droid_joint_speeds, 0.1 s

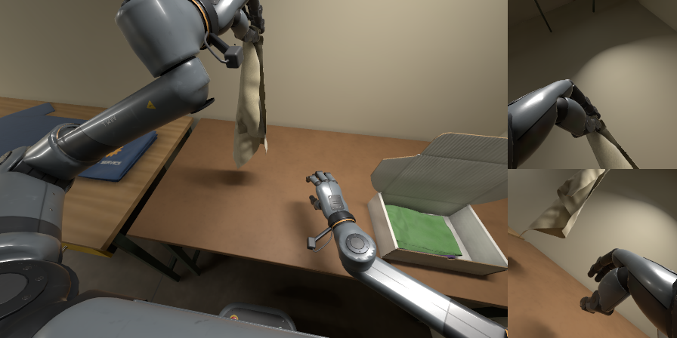R joints 0 61 -48 123 -61 -40 107, 495 -124 135, 69 19 -70, 68 17 71, 42, tips 17 17 124, 26 76 125, 6 76 125, -15 77 121. L joints 51 61 -29 133 19 -58 62, 581 75 535, 75 -30 -58, -54 21 -81, 0, tips 16 -34 124, 24 -49 124, 6 -52 127, -13 -48 121. Torso joints 714. Base. Head 9 49. Camera 127 11 626, 65 10 -75, 15 -99 0

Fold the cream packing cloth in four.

[-0.06, -0.59, -0.05, -0.08, -0.28, -0.40, 0.19, 0.65, 0.000, 0.014, 0.000, 0.000, 0.000, 0.000, 0.000, -0.016, 0.000, 0.001, -0.011, 0.000, 0.00, 0.00, 0.00, 0.00, 0.00, 0.00, 0.00, 1.00, 0.000, 0.000, 0.000, 0.000, 0.000, 0.000, 0.000, 0.000, 0.000, 0.000, 0.000, 0.000, 0.000, 0.000, 0.000, 0.00, 0.00, 0.00]
